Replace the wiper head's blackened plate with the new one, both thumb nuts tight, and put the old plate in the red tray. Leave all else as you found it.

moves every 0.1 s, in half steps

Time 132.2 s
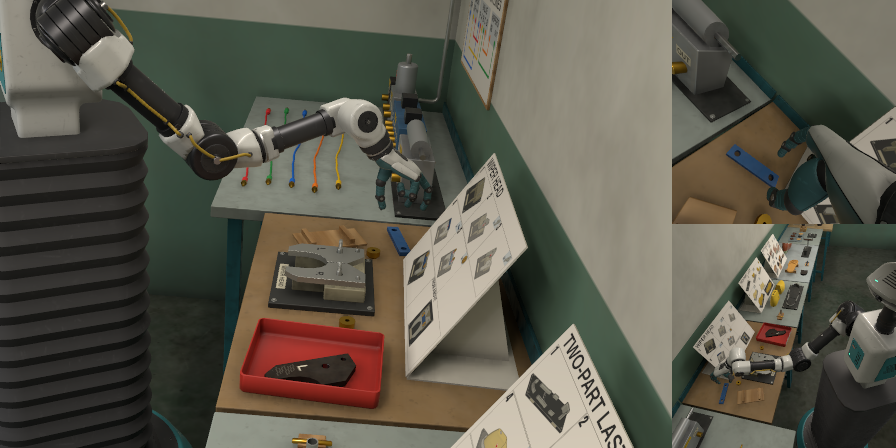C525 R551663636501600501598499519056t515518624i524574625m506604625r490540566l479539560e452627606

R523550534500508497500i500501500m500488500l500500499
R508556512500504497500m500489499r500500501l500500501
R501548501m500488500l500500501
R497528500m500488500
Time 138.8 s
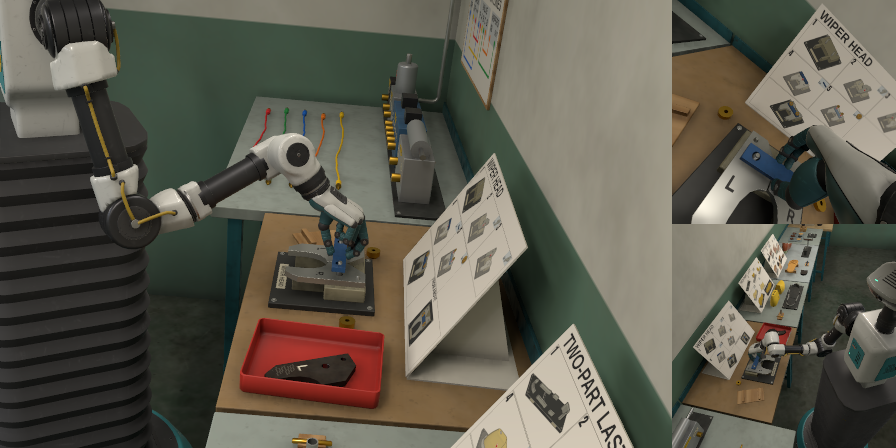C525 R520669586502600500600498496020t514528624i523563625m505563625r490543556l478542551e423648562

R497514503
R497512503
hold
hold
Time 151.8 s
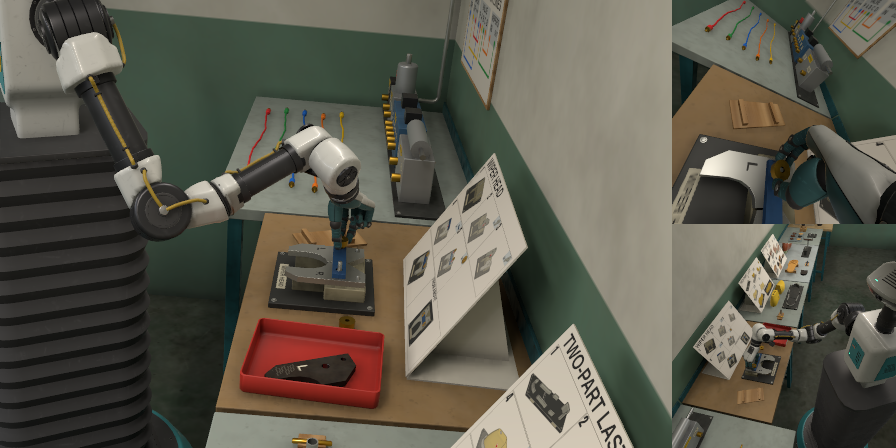C525 R520668597499600500550501587020t513530624i524566626m506565625r490540562l479540556e438638549

R498494504500610497500r500500497l500500498
R498496504499610499500l500500498
R499496501499610499500t504519494r500500497l500500498
R499496501499610499500
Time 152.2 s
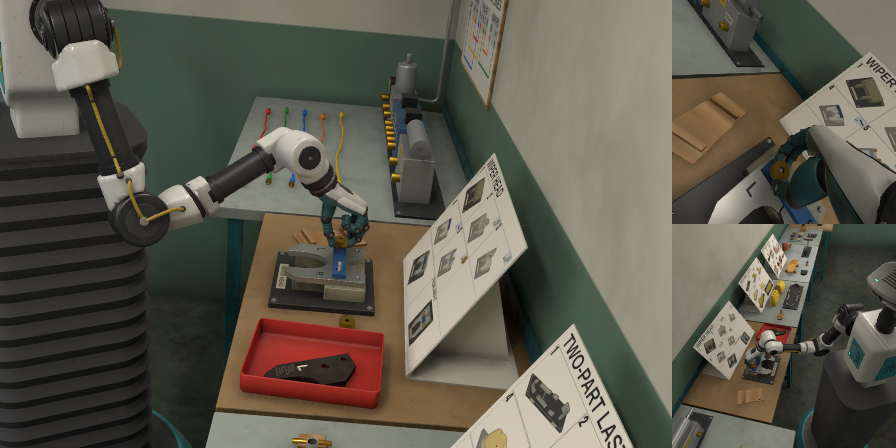C525 R520668597500600501596500528020t514529624i525565626m506564625r490540559l479540554e426647565

R499496501499612499500r500501498l500501498
R500496503499616501500
R500496503499618501500
R500496503497620500500t504520494r499501499l500501499
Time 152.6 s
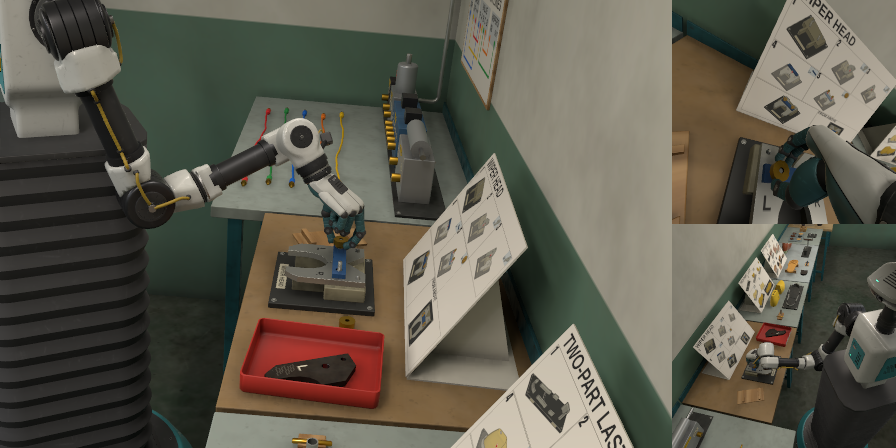C525 R520668597500600501587501451020t514528624i525565626m506563625r490541557l479541552e426647588

R500496503497618500500
R500496503499618501500
R500494503500614500500m500492497r500501499
R499494501497578500500
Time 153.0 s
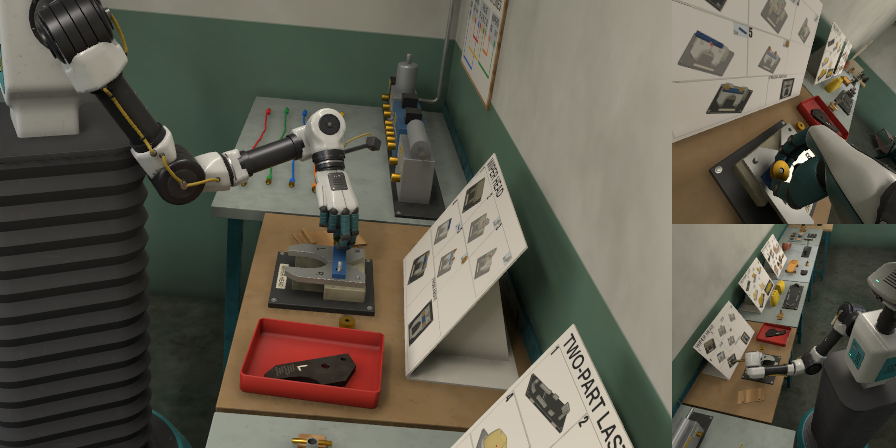C525 R520668597500600501523501403020t514528624i525564626m506563625r490542556l478542551e439639599

R499494501497534500500
hold
R499494501500502500500
Rt505521493r500501500
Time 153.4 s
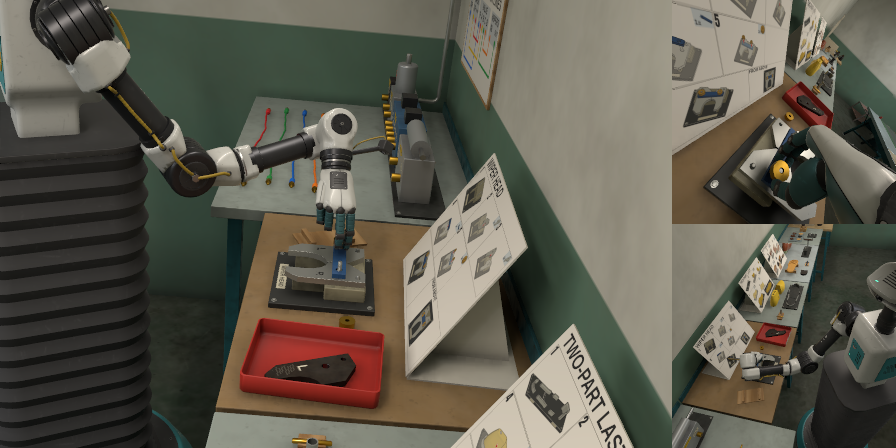C525 R520668597500600500509500400020t514528624i525564626m506563625r490542556l478542551e442637601

hold
Rt503512497i499494498m500496498
R500494500501496499500t500501500i500499500m500499500r500499500
R500496500501476499500t500498500i500502500m500502500
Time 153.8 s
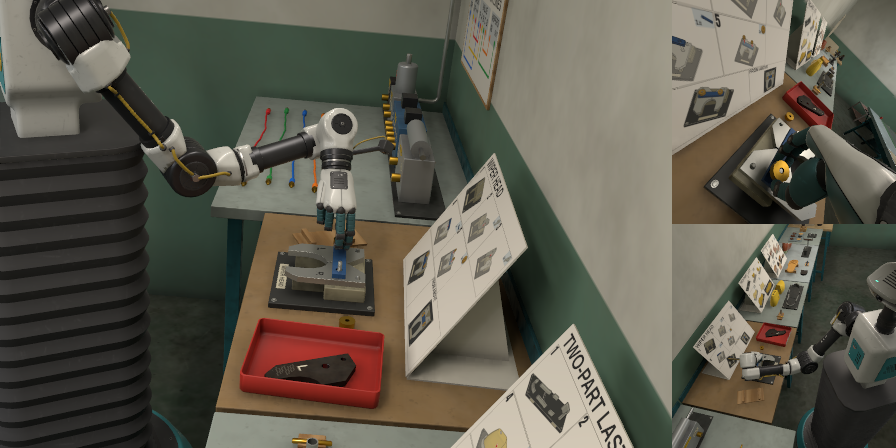C525 R520668597500600500511500401023t514527625i525565626m506564626r490543556l478542551e442637601

R499496501500434500500t500496500i500504500m500504500
R499496501500398500500t501493500i500509500m500509500r500499502l500499501
R496496501500384500500t501493500i499507500m500509500r500497503l501498503
R497496500499384499500t501497500m500505500r500499506l501498505
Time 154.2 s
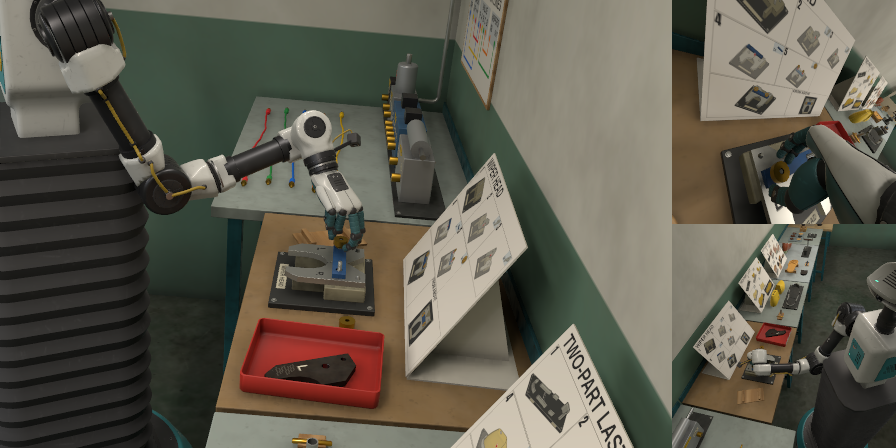C525 R520668597499600500571501430038t515520625i524573626m506573626r490540559l479540553e431644595

R497498500500382497500l500499503
R499498501501384499500r500499503
R497496503500384500500m500499500r500500502l500500502
R497496503500388500500i500499500r500500502
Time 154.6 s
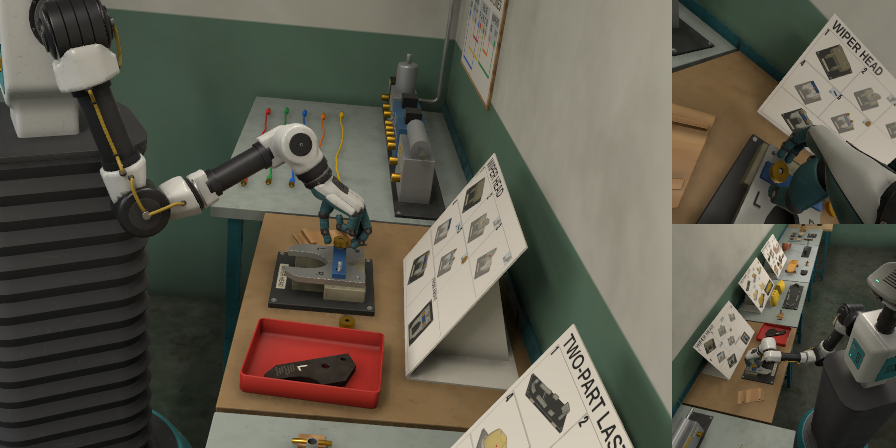C525 R520668597500600499600500503038t515520625i524573626m506573626r490540563l478539556e425649577

R497498503501390499500r500500502
R497498503503392500500r500500502l500500502
R497496503501392501500r500500502
R499496501501388501500
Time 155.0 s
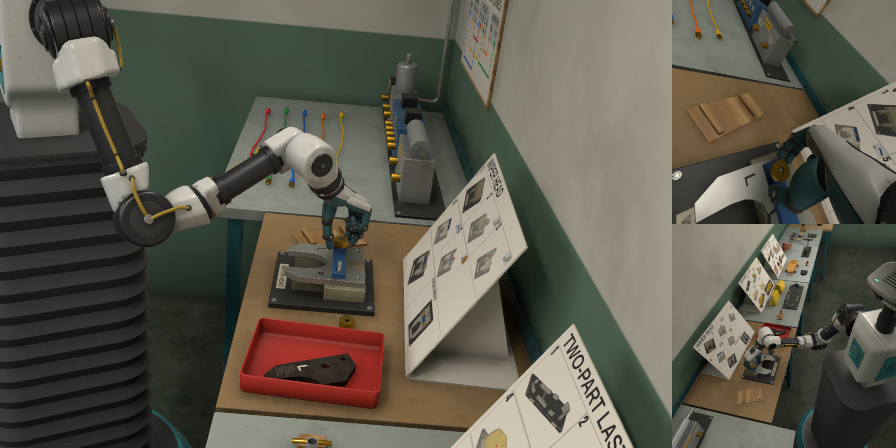C525 R520668597501600499570501572037t515520625i524572626m506573626r490540566l478539559e431643555

R499496501501386501500l501500501
R499496501503384503500t500506500i500493500m500493500
R500496503503382503500t500502500i500498500m500498500
R500494503501390501500t500509499i499495499m500496499r500500499l500500499
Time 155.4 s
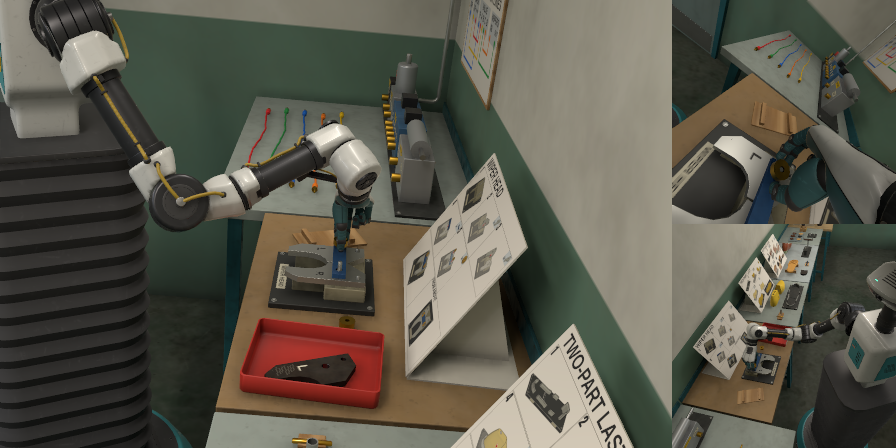C525 R520668597501600499496501600030t515524625i524569626m506569626r490540566l479539559e447634553

R496494504501426501500t500505500i500493500m500494500r499500500l500500501
R494494503501474501500i500494500m500495500
R496496498501538501500t500498500i500501500m500495500
R497498497500588500500t500505499i500497499m500498499
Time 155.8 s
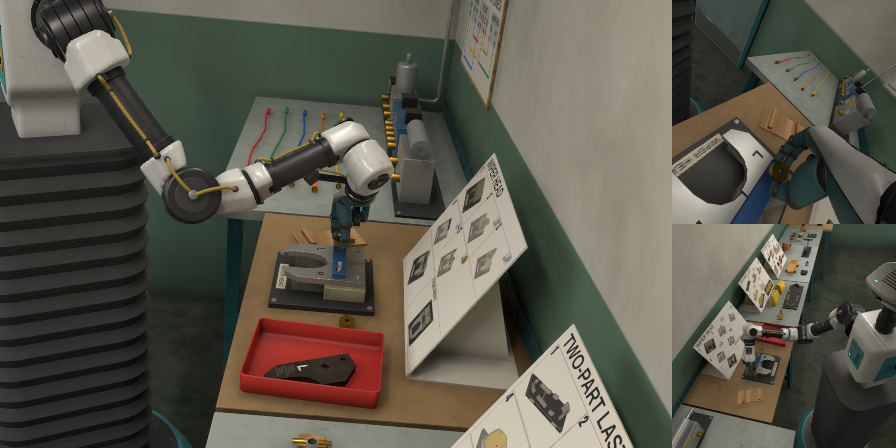C525 R520668598500600500492500600025t515526625i524567626m506565626r489540566l479539560e451632556

R496498498500614500500t501513497i499492498m500496498r501501498l500500498
R496498501500620500500t502519495i499488497m499492496r501500497
R497496503501616499500t503519494i498488496m499490495l501500497
R498496504501612499500t504519494i498487496m499489496r500500497l501501497
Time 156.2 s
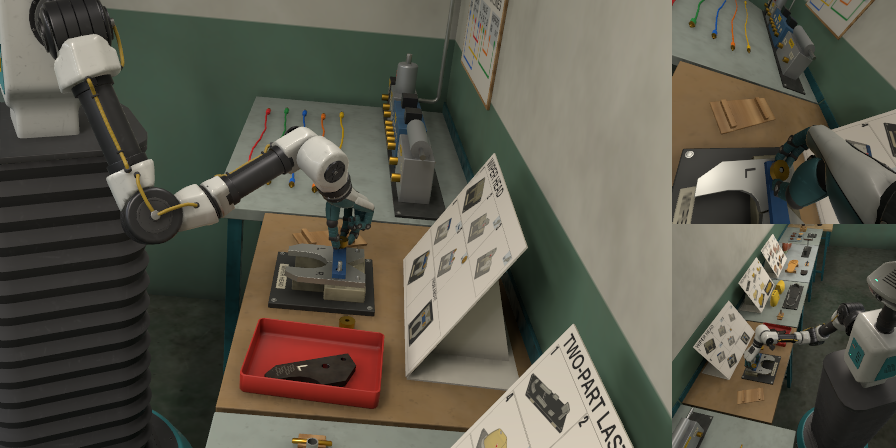C525 R520668597500600500567500574020t513529624i524565626m506564625r490540564l479539557e436640550

R498496504501608499500r500500497
R498496504500608500500r500500497l500500498
R497496503500610500500m500491497r500500497l500500498
R497496503499614499500
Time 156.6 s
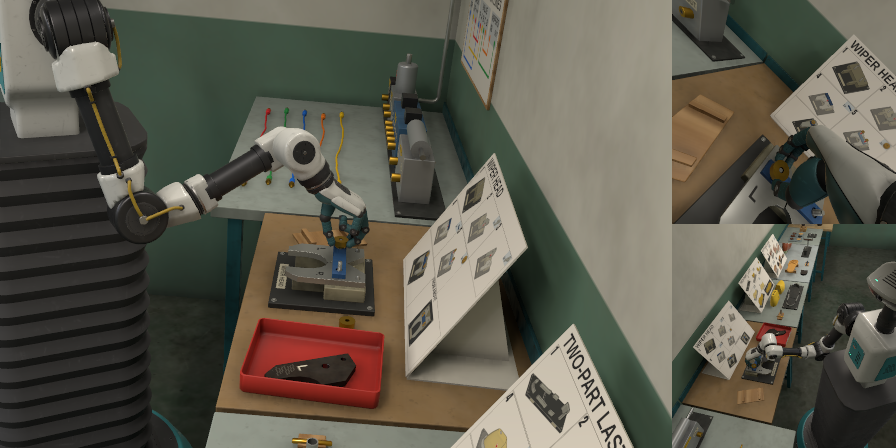C525 R520668597500600501600500508020t514529624i524564626m506563625r491540560l479540554e426648569

R500496503497616500500r500501497l500501498
R500496503499618501500
R500496503500618500500
R500496503499622499500t505520494r499501498l500501498
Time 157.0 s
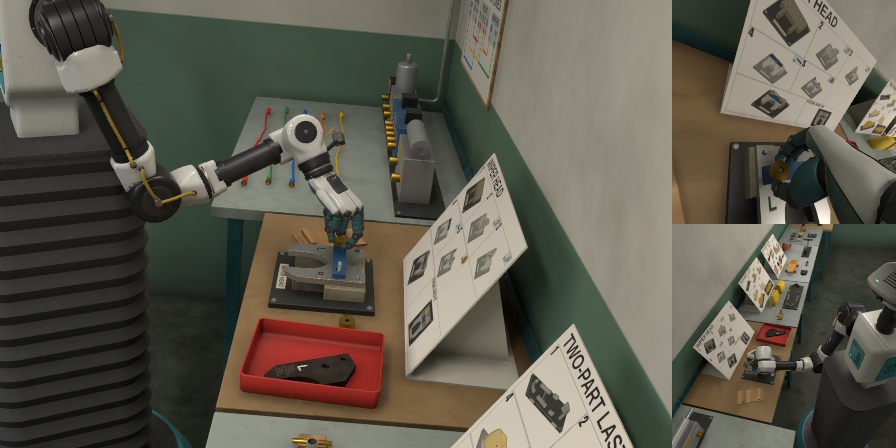C525 R520668597500600501574501433020t514528624i524564625m506563625r491541558l479541553e427646590

R500496503497620500500
R500496503499622501500
R500496503499596501500t502511498i499494499m500496499
Rt499500500i500499500m500499500r501500501l500499501
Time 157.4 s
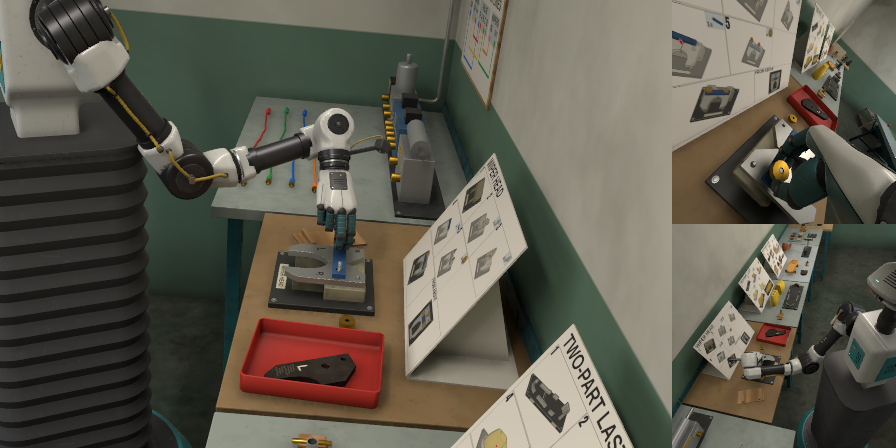C525 R520668597500600501516501401020t514528624i524564626m506563625r490542556l478542551e441638600

R500496503499488499500t500498500i500502500m500502500
R499496501500432500500t501496500i500504500m500504500
R497496503500398500500t502493500i500509500m500509500r500499502l500500502
R496496501499386499500i500508500m500509500r499500504l501499504
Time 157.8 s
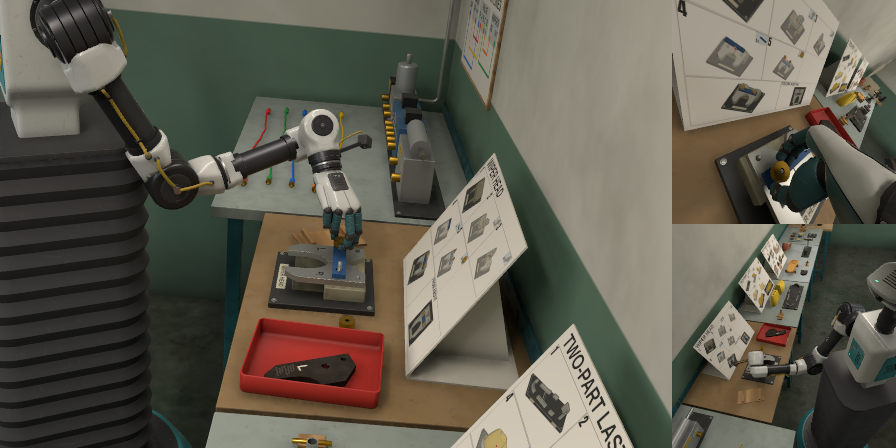C525 R520668598500600500557501418033t514522625i524570626m506570626r491541558l478541553e434642597

R497496500499382499500t501497500i499505500m500506500r499499503l500499503
R499496499500382500500t501500500m500501500
R499496501501384499500r500500502l500500502
R499498501501386499500r500500502
